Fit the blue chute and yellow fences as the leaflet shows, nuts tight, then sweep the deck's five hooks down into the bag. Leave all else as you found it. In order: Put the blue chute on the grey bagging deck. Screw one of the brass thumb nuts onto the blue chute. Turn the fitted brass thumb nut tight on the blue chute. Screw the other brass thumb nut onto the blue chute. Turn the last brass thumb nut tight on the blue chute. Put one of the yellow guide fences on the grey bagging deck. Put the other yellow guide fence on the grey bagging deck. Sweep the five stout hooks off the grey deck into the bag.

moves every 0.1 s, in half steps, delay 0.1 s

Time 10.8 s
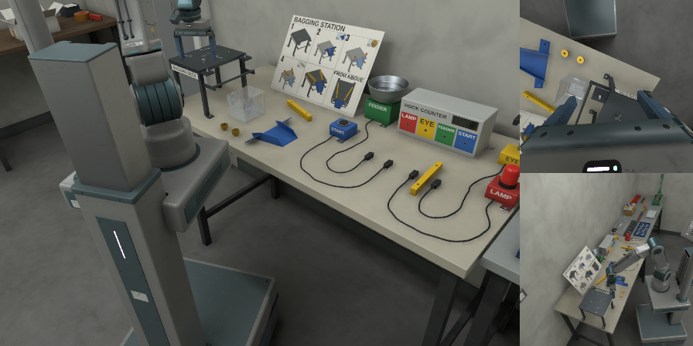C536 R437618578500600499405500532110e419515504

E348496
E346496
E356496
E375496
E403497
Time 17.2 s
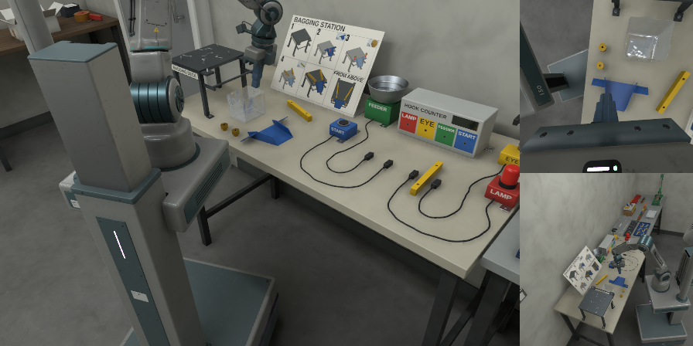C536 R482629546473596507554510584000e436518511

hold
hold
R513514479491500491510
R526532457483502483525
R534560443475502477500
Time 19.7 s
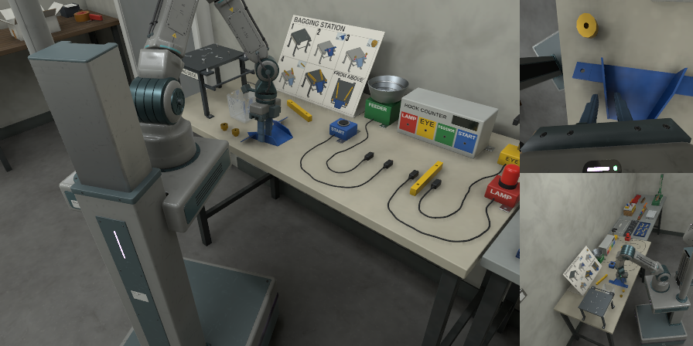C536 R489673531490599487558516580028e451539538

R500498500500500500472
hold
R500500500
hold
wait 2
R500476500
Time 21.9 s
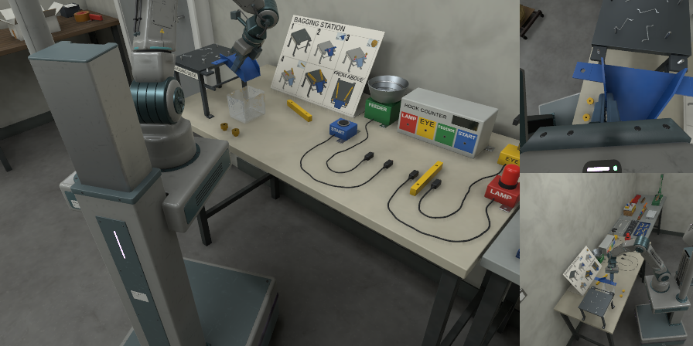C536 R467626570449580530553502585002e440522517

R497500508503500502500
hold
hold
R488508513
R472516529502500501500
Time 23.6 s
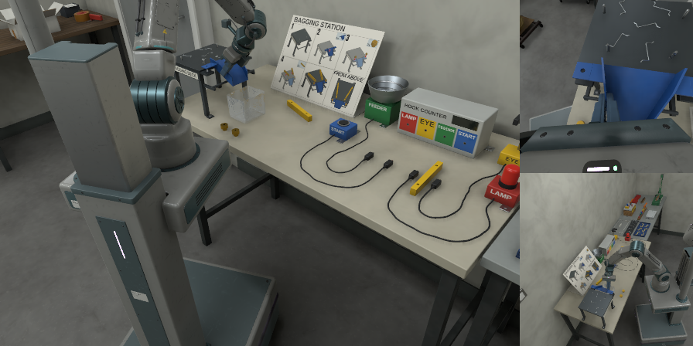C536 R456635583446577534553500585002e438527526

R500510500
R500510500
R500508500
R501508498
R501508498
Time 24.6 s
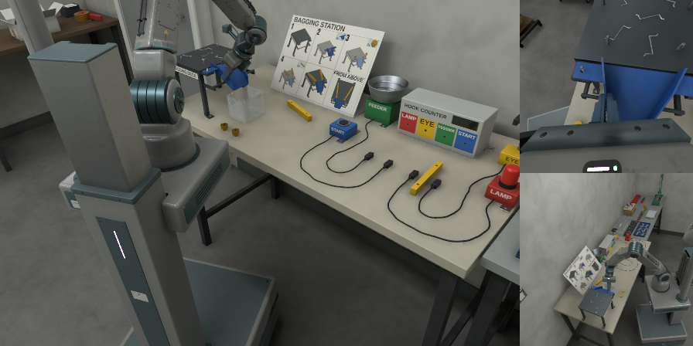C536 R456639583445577534553500585002e440529528

hold
hold
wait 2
R500500500500500500524
hold
hold
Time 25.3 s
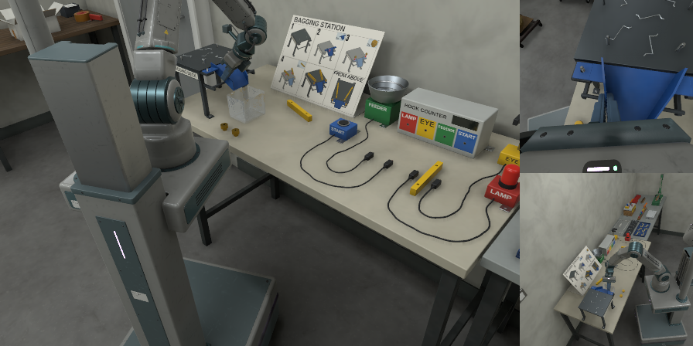C536 R456639583445577534553500585026e439529528

hold
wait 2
R513482492
R526460484
R529432481
R526416482498498499500
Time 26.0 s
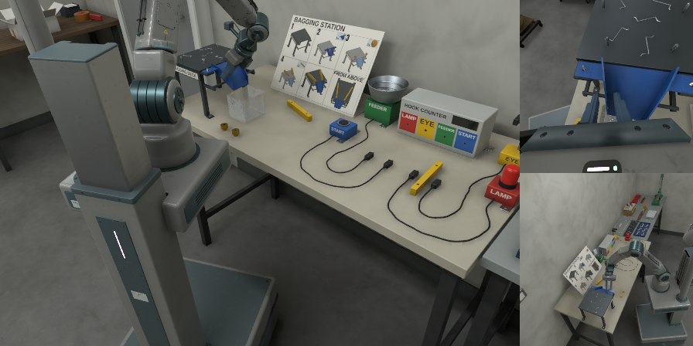C536 R460633581446577534553500585026e440525523

R514416478496484495500
R504432474494468491503
R498464469493450485500
R499490460494438481500
R500504456495432479500
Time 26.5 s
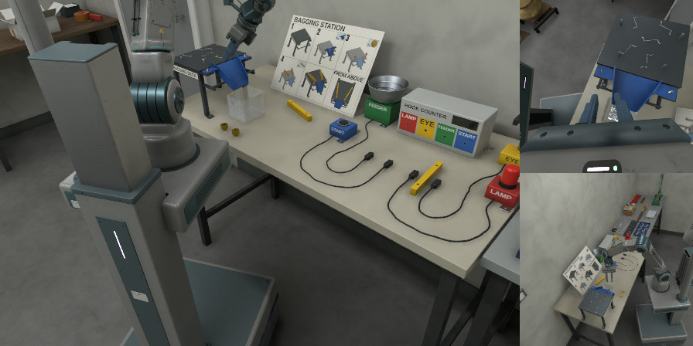C536 R462617575445581519533500594029e438521516

R500504456498432479504
R503504458501432478500
R505502459504432478500
R505502459506432478500
R504502461508432479503
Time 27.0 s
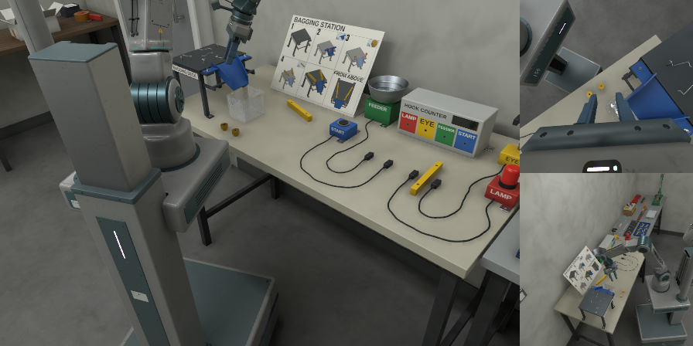C536 R463617563461591488471500596033e435519513

R506502465511434481500
R505502466512434484500
R506502465515432486500
R505504466518432486504
R504512468518434489500
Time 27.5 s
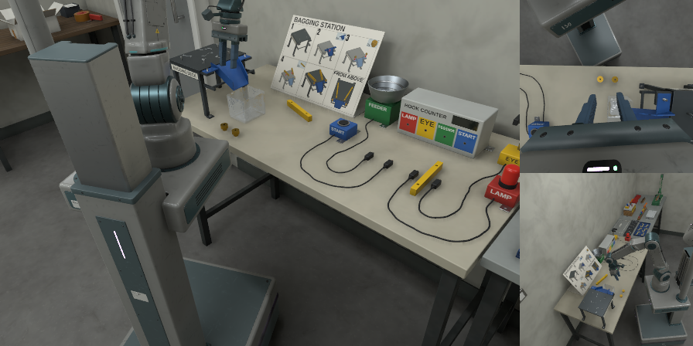C536 R464618553487598483420500559036e432514500

R501526471519434491500
R502560474519438494500
R502592477517448497500
R501612486511464498500
R499618494506480499500e509526596
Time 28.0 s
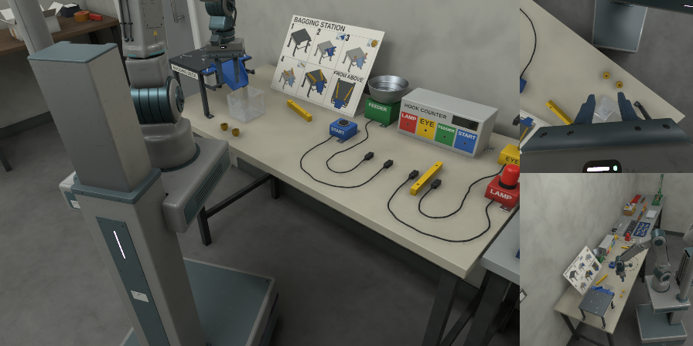C536 R465631545500600497400500506040e432512492

R500616497e517536609
R503604500e529540600
R503576500e531534570
R501548498e525524540
R498526499e516512522
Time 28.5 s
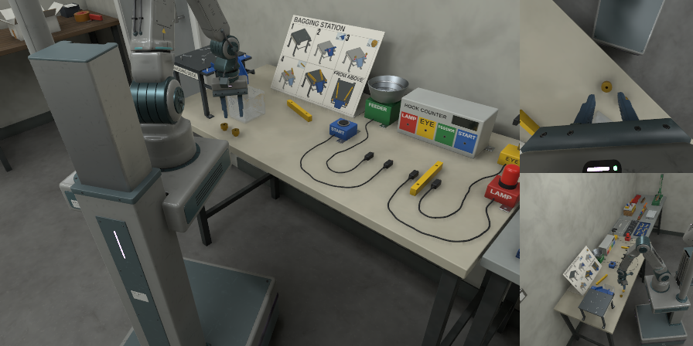C536 R465660544500600499400500497040e438522518

R500514500e509506511
hold
hold
hold
R499516502
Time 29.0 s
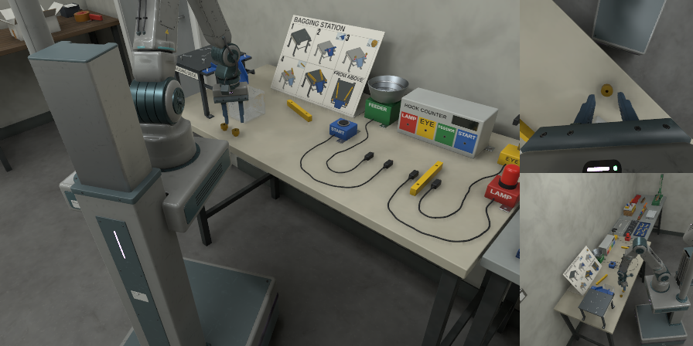C536 R465663544500600499400500497040e440523519

R498532503502500501500
R499540502
R498538499
R498532499
R499526502
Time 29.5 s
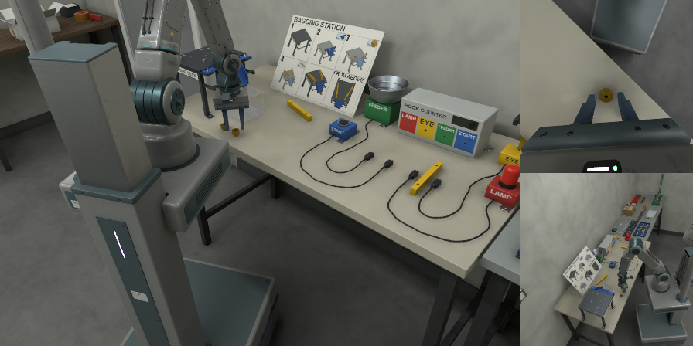C536 R464670544500600500400500497040e445527525

R502514501
hold
hold
R498500499500500500460
hold
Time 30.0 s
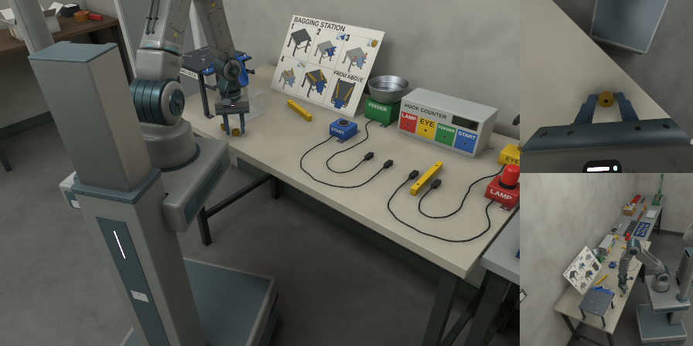C536 R464674545500600500400500497040e448530527

R500500500
hold
hold
hold
R500476500
R500448500
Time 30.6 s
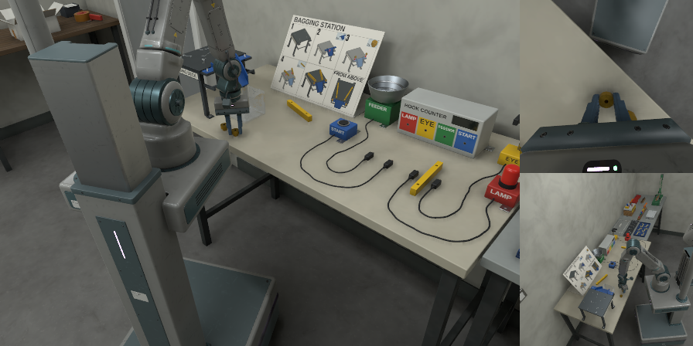C536 R464672545500600500400500497024e447529526

R498416499
R498394499
R498380499
R500376500500498500500
R501374506500494500500
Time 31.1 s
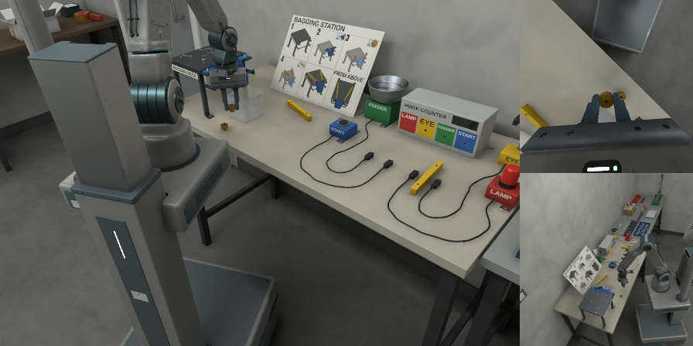C536 R464647545500600501400500497024e434517508

R502376514498486499500
R505388534498466499500
R507406555498446499500
R509438569498434499500
R510468574500430500500
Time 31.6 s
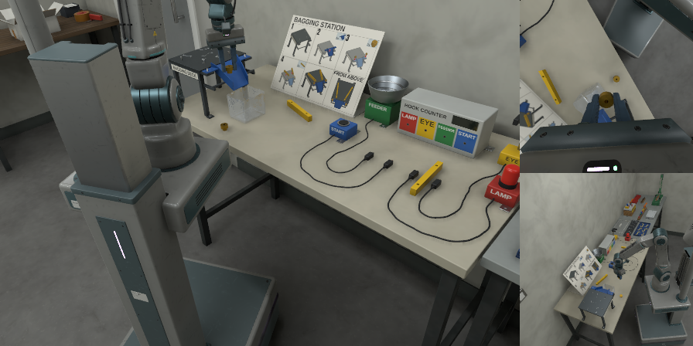C536 R465618553500600500406500467024e431511487

R511490577500428500500
R509500576500426500500
R509504573501426498500
R510504574501428498500
R510504574501428498500e506524564
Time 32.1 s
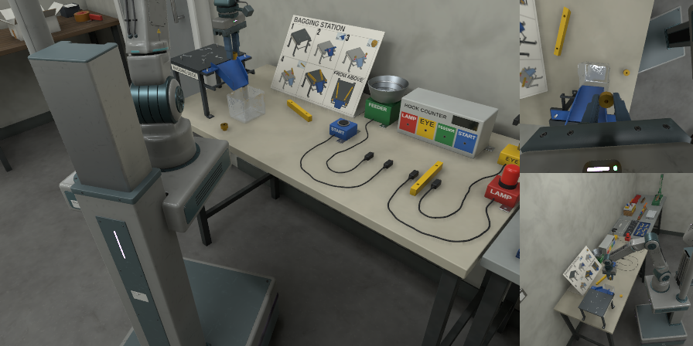C536 R468616573500600500447500415024e432515503

R510504574500428500500
R509502573500426500500
R511502573501426498500
R510502574501428498500
R509502573501430498500
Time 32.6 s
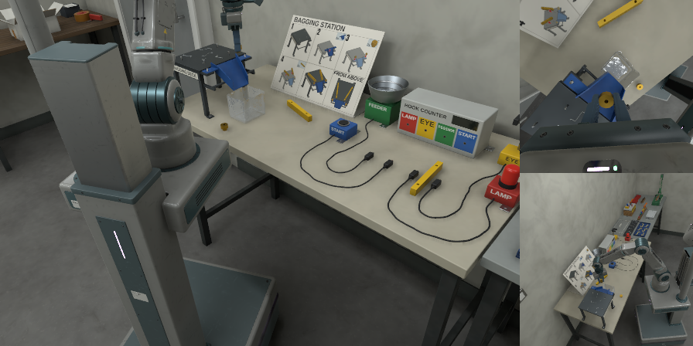C536 R471617593500600500512500401024e436522519

R509504569500432500500
R510502561500438500500
R507502548501454498500
R503500530501470498500
R502500514502484501500
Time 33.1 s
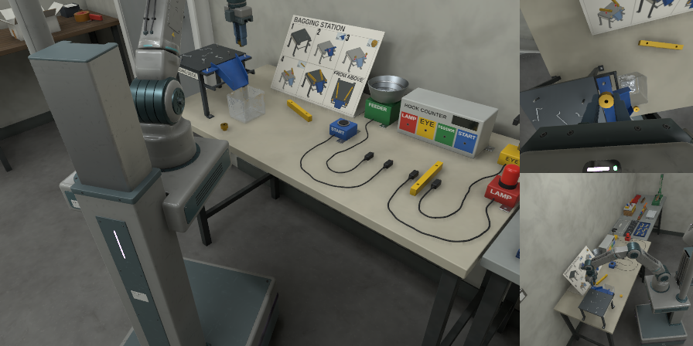C536 R473618609501600500561499421024e442531531

R501500508502492501500
hold
hold
hold
hold
R506516502
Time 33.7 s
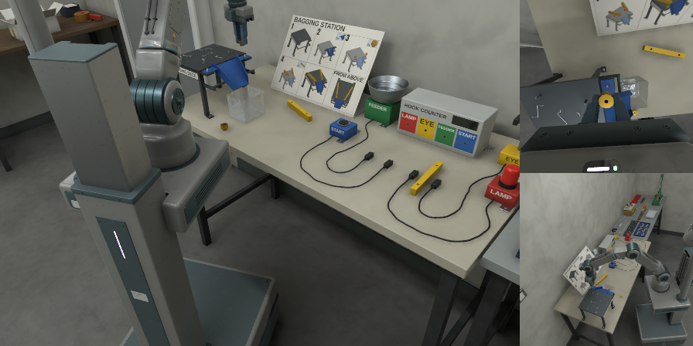C536 R473618611500600500565500424024e443532532

R510532503
R510534503
R504524501
R500518500
R500516500
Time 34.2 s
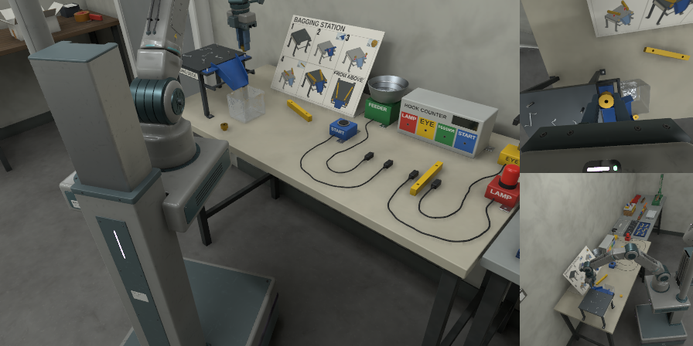C536 R475624611500600500565500424024e444534534

R501516498
R501514498e494504508
hold
hold
hold
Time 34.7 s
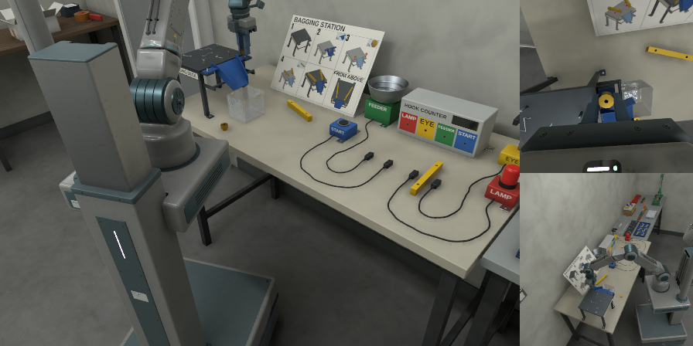C536 R474628611500600500565500424024e444535536

R501502498500546500500
R501502498500592500500
R501502498500612500500
R501502498500614503500
R501502498500614503500e471508513
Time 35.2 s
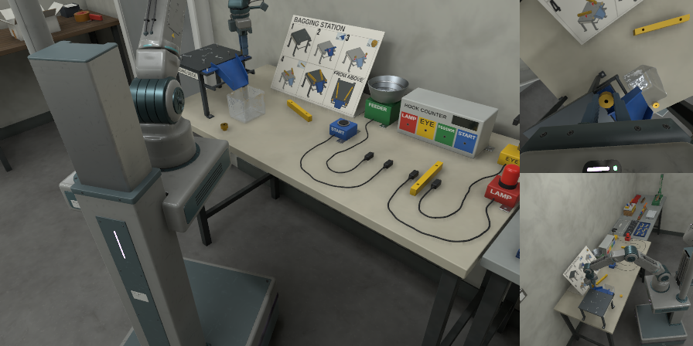C536 R474628611501600500508500400024e439536537

R502502497502614501500
R502502497500614500500
R502502497502614501500
R502502497502614501500
R502502497500614503500e469512515
